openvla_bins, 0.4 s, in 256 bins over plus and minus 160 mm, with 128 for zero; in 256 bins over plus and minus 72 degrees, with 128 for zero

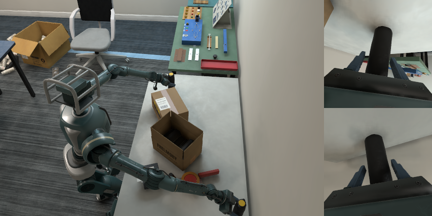R 407 540 1405, 76 56 32, 26 -72 65, 73. L 74 -206 2110, 70 14 70, -48 -63 61, 71. Base. Camera 1496, -4 -68 -73

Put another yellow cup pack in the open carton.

128 128 128 128 128 128 154 128 128 128 128 128 128 151 128 128 128
